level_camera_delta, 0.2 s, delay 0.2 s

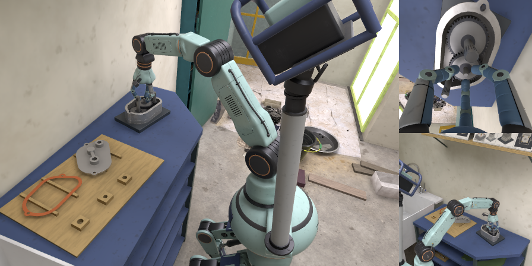R -178 652 1127, -1 100 4, -73 -4 68, 27, tips 0 -22 146, 18 11 146, -19 11 147. Base. Camera 1607, 7 59 81, 99 -11 0

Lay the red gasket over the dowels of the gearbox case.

R494446484499488499499t500501500i500500500m500500500 B500500500
